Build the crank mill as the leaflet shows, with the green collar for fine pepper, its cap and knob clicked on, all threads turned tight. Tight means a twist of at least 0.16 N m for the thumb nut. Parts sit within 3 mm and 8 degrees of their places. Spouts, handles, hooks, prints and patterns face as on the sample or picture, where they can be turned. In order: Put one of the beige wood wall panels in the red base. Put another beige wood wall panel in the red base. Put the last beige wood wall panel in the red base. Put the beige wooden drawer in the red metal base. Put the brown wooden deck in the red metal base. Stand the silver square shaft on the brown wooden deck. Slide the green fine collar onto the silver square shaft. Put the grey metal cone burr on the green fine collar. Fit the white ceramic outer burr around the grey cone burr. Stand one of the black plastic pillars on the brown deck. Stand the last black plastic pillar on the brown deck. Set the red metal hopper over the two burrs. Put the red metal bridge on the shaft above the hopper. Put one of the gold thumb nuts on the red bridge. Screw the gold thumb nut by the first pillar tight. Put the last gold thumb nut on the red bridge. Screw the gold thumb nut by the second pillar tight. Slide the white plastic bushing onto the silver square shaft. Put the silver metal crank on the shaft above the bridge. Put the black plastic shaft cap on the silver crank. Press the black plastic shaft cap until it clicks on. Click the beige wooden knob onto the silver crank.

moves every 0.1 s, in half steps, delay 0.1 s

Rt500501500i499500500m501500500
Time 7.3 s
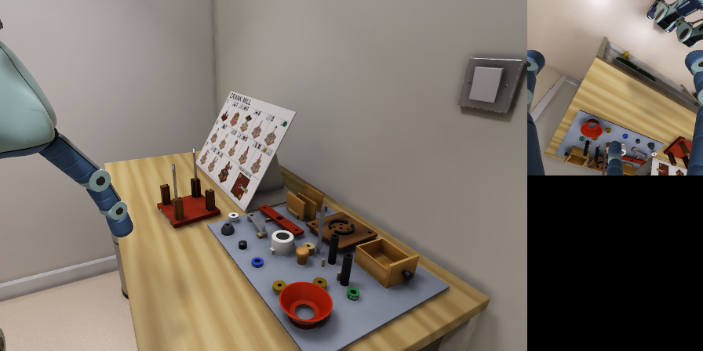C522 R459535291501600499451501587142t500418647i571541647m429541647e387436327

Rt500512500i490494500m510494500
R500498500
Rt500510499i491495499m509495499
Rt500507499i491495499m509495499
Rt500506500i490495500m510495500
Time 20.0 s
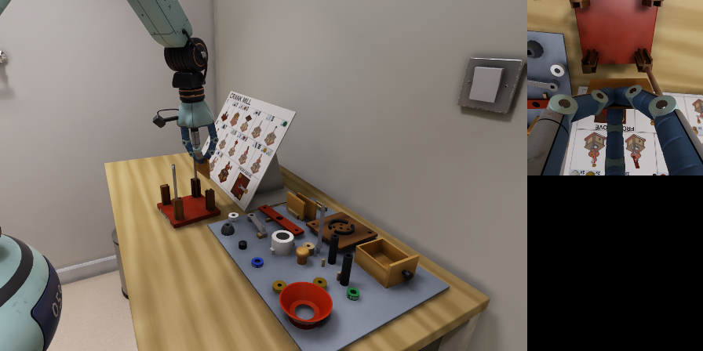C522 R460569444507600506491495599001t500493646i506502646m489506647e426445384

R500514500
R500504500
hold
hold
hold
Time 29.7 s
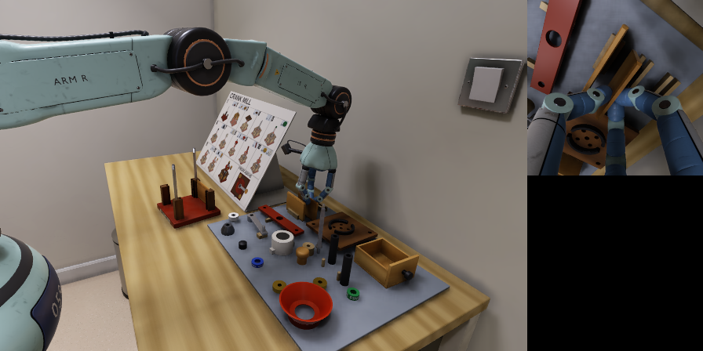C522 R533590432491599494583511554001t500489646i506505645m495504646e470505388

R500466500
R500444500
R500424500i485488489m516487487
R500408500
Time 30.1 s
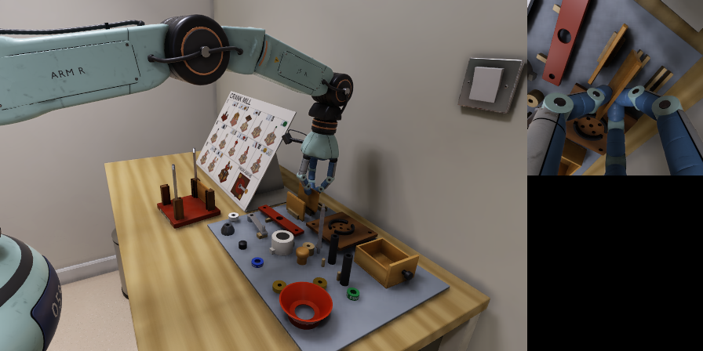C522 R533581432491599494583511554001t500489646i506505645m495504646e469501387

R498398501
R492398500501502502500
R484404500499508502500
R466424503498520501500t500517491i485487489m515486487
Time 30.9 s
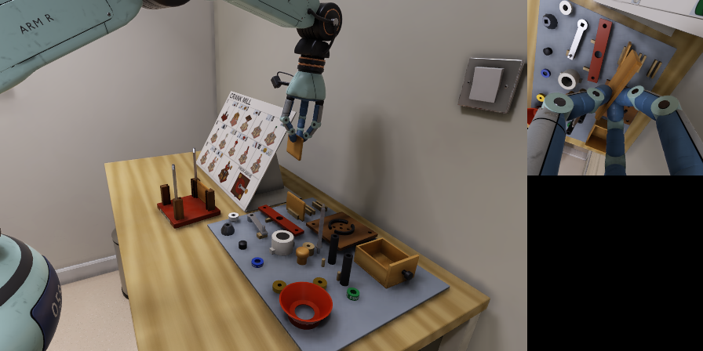C522 R520548434490599497594510533001t500488647i506504645m494504646e460473384

R424484511500536500500i486486489
R424488509500536500500
R424490509499536498500
R424494509499536498500m514486487
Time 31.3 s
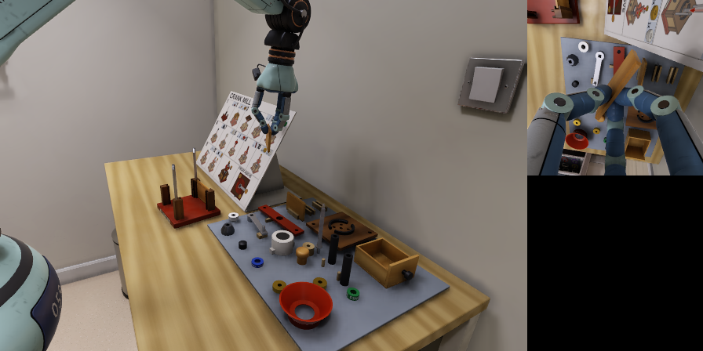C522 R504545436491600500599509506001t500488647i506504645m494504646e449458381

R424496511500536500500
R424496511500536500500
R426496510500536500500
R424498511500536500500
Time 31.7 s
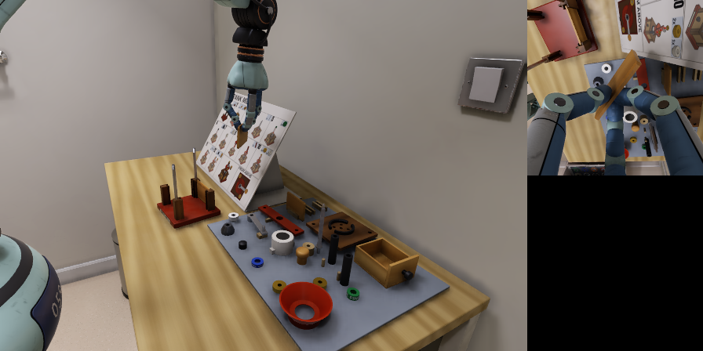C522 R487544439492600502597508479001t500488647i506504645m494503646e439449378

R422500511499536498500i487486489m514486488
R424500509499536498500
R424502509500536500500
R424504511500536500500
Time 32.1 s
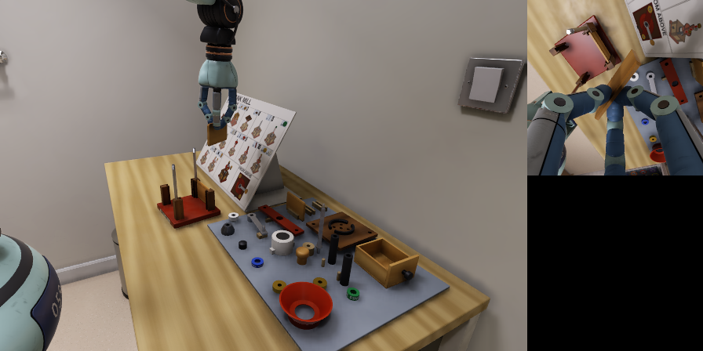C522 R471544441495600504588507453001t500488647i506504645m494503646e429442376

R422506511499536498500
R424510511499536498500
R424518511500536500500
R432534509498532501500t499518490i488486490m513485489
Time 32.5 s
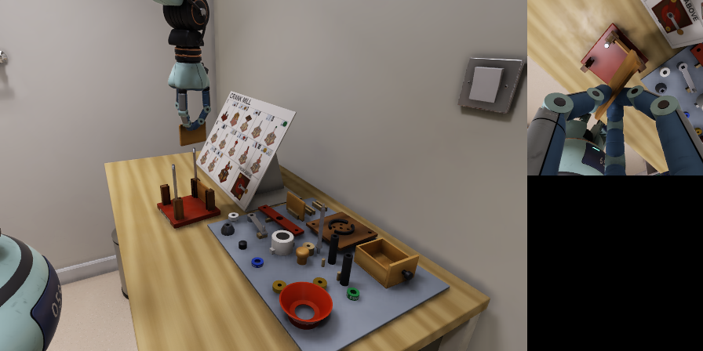C522 R454546443497600506572506431001t500488647i506504645m494503646e421438374

R440552507498526501500
R464574506500514500500
R488586503
R500578500
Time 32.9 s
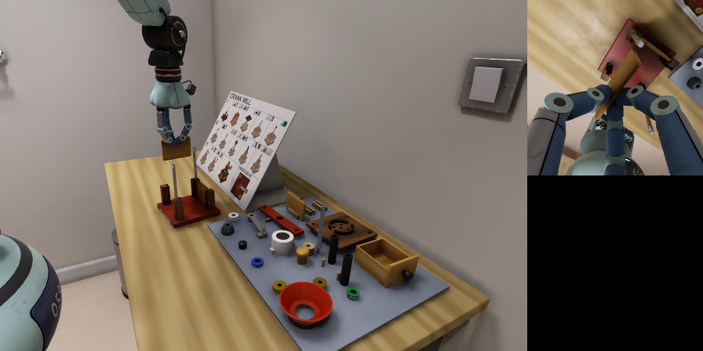C522 R443559445498600505561505421001t500488647i506504645m494503646e418439379

R501562498500500500500
R500544500
R500528500t499519490i489485490m512485489
R500512500
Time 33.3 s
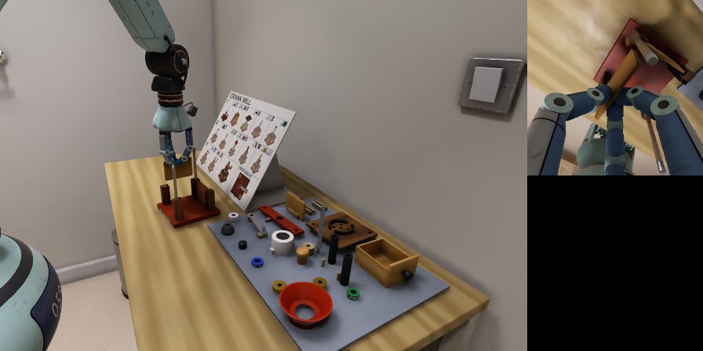C522 R443571445498600505561505421001t500488647i506504645m494503646e422445386

hold
hold
R500500500
R501504502
R502508501
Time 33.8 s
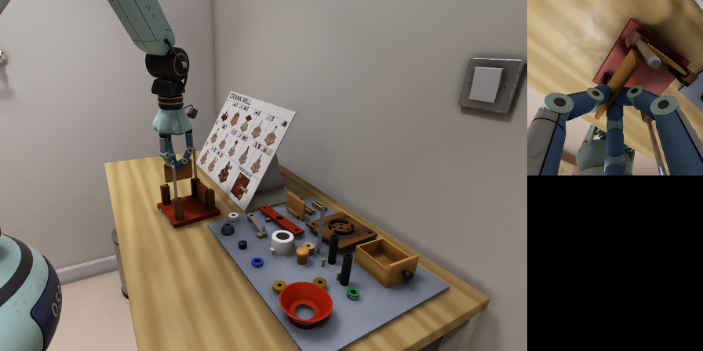C522 R443572445498600505561505421001t500488647i506504645m494503646e422446386

R502508501
R501508502501500498500t499519489i490485490m511485489
R500508500
R499510498500500500500
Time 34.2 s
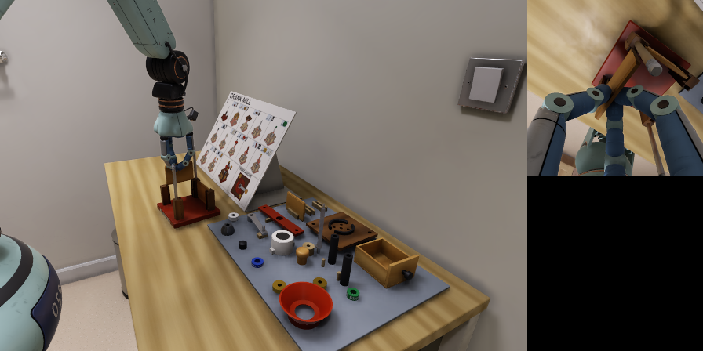C522 R444574445499600506561505421001t500488647i506503645m494503646e422447387

R500510500
R500508500
R500504500
R500502500
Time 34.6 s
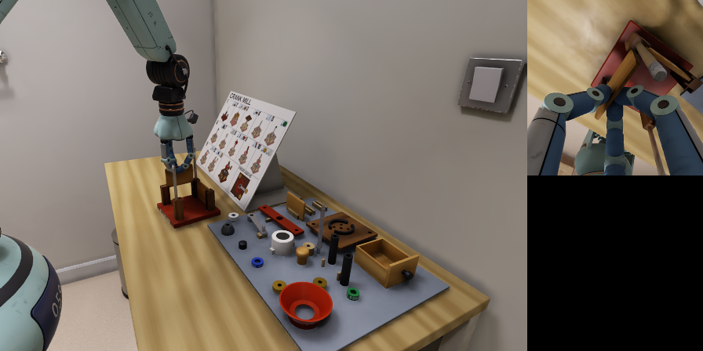C522 R444576445499600506561505421001t500488647i506503645m494503646e423447388

Rt499519489i491485491
hold
R500502500
R500510500
R500520500t499520489
R500532500
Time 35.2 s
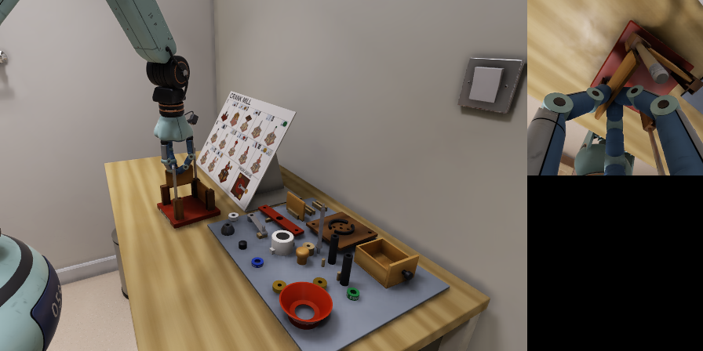C522 R444577445499600506561505421001t500487647i506503645m494503646e423448389

R500540500
R500538500t499520489i492485491m511486490
R500530500t499520489
R500520500t499520489
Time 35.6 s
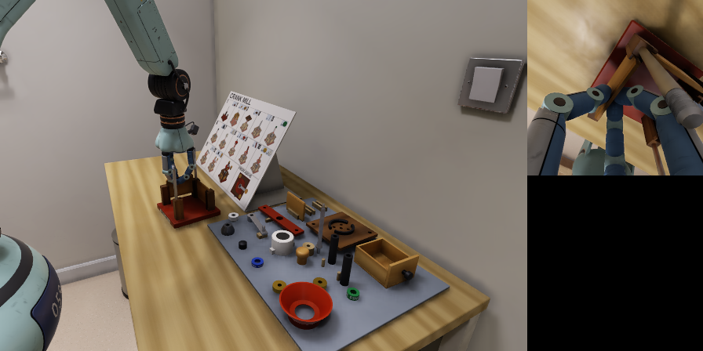C522 R444585445499600506561505421001t500488647i506503645m494503646e425452393

R500512500t499520489
R500506500t499520489
Rt499520489
Rt499520489
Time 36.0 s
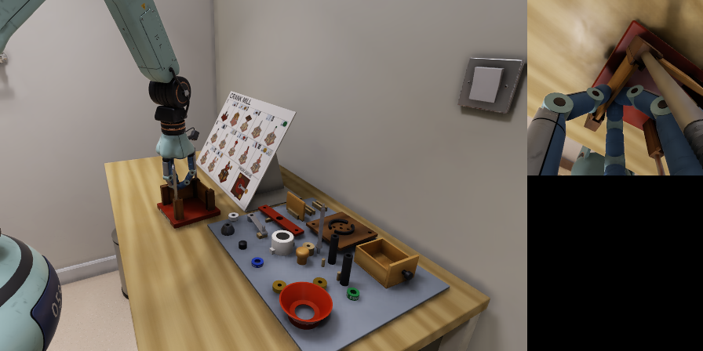C522 R444588445499600506561505421001t500488647i506503645m494503646e426454395

Rt499520488
Rt499515492i492492494m510491493
Rt500505498i498496498m503496498
Rt500499500i501500500m499500500
Rt500497500i503501500m497501500
Rt500495500i504502500m495502500
Rt500490499i512506500m487507499
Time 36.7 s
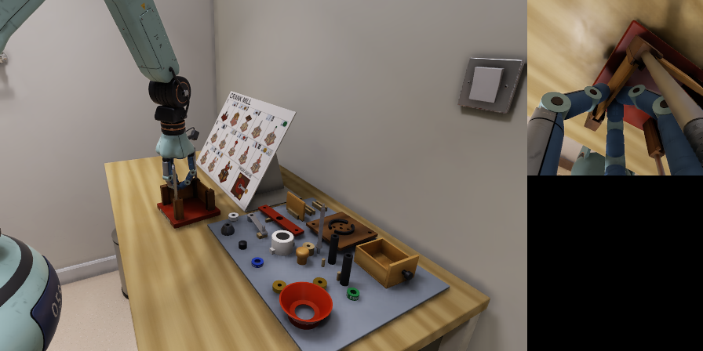C522 R444588445499600506561505421006t500485647i508505646m492505646e426454395

Rm489506500
Rt500497500i507504501
Rt500501500m497502501
hold
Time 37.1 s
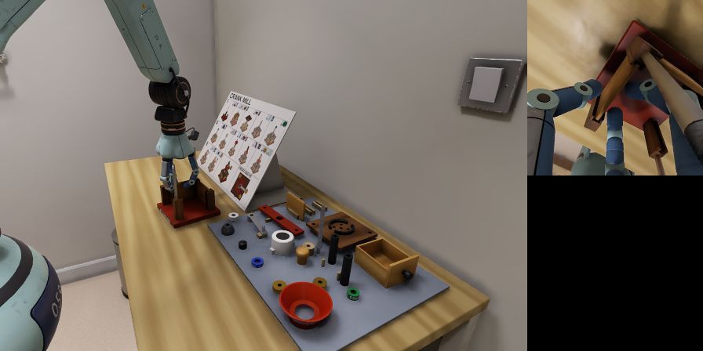C522 R444588445499600506561505421027t500477647i518510646m482510646e426454395

hold
Rt500501500m501500500
R500496500
R500484500
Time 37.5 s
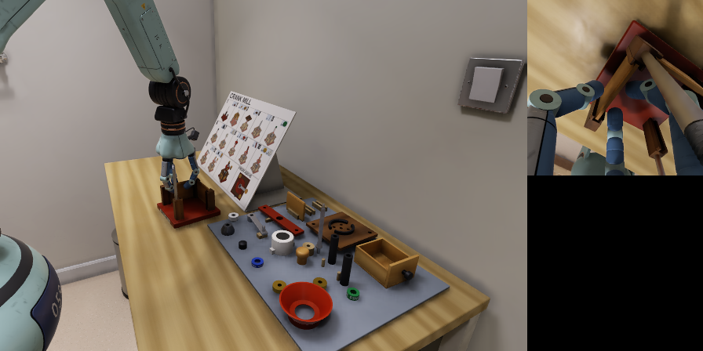C522 R444588445499600506561505421027t500478647i518510647m481511647e426454395

R500468500
R500442500
R500422500
R500406500
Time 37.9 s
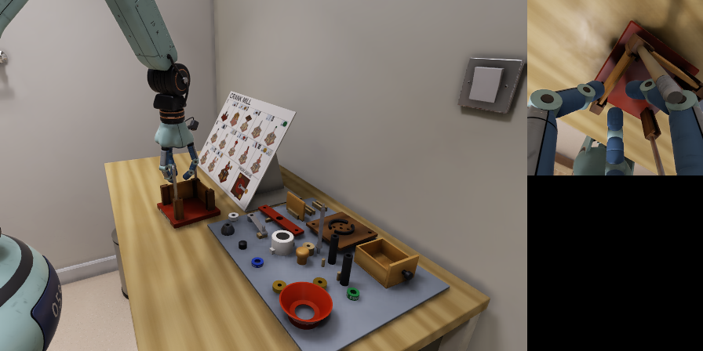C522 R444578445499600506561505421026t500479647i518510647m482511647e424450391

R504400499498498501500
R520414497498486501500
R540434493498474501500
R556454493498466501500
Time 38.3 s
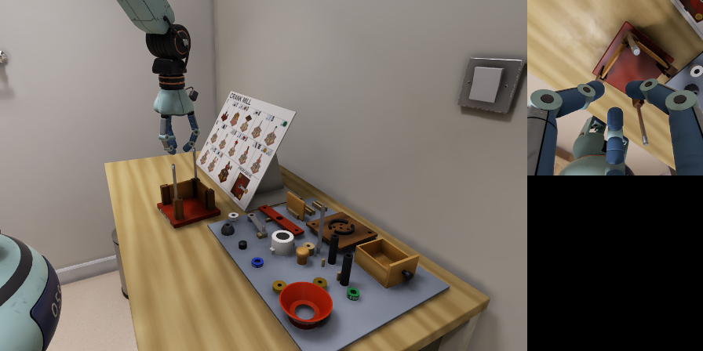C522 R447559445499600505567505426026t500479647i518510647m482511647e420441381

R566468492498464501500
R570480491500464500500
R572486490499462498500
R574492490499462498500
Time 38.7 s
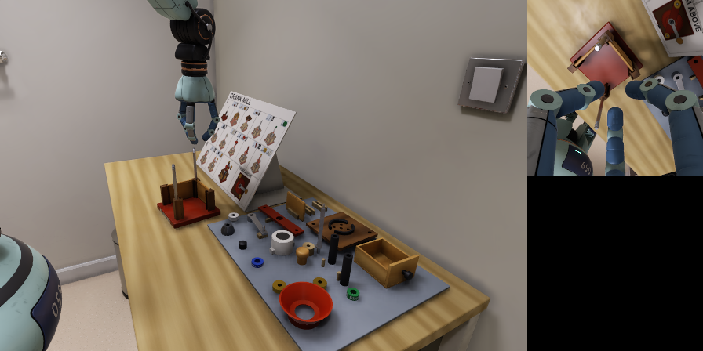C522 R461552443497600504584504446026t500479647i518510647m482511647e424441378

R574496490498464499500
R574498490498464499500
R572500490499462498500
R573502488499462498500
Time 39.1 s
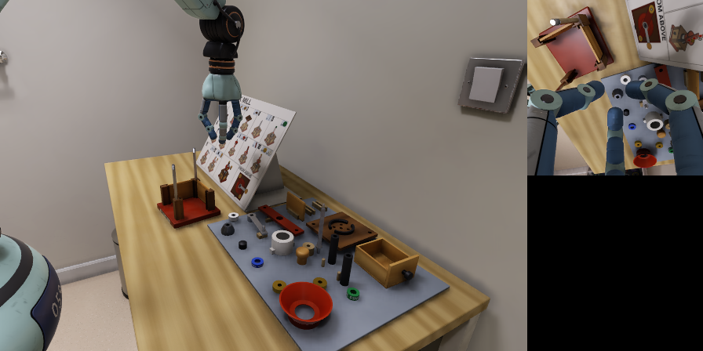C522 R477551440497600502596503471026t500479647i518510647m482511647e431445379

R573502488499464498500
R572504490499464498500
R572506490499462498500
R574506490499462498500
